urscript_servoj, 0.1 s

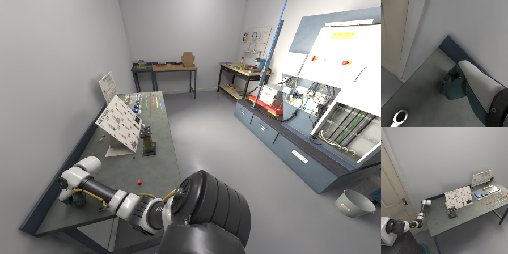R joints 31 8 81 28 -80 -34, 583 -223 878, 0 0 -100, 82 58 0, 1, tips 15 34 124, 16 57 126, 6 44 66, -10 41 58, -21 40 53. Torso joints 391. Base. Head -74 35. Camera 23 -89 1510, 21 -79 -58, -96 -27 1
servoj([0.5394, 0.1309, 1.4132, 0.4903, -1.4045, -0.6020])
rq_move(252)
set_thumb([0.015, 0.034, 0.124])
set_index([0.016, 0.057, 0.126])
set_middle([0.006, 0.044, 0.066])
set_ring([-0.010, 0.041, 0.058])
set_little([-0.021, 0.040, 0.053])
set_torso([0.391])
set_base([0.000, 0.000, 0.0000])
set_head([-1.3001, 0.6077])

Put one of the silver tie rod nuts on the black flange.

servoj([0.5467, 0.1460, 1.4576, 0.4939, -1.4463, -0.5642])
rq_move(255)
set_thumb([0.016, 0.047, 0.120])
set_index([0.018, 0.046, 0.122])
set_middle([0.006, 0.044, 0.063])
set_ring([-0.010, 0.042, 0.056])
set_little([-0.021, 0.041, 0.051])
set_head([-1.2986, 0.6083])
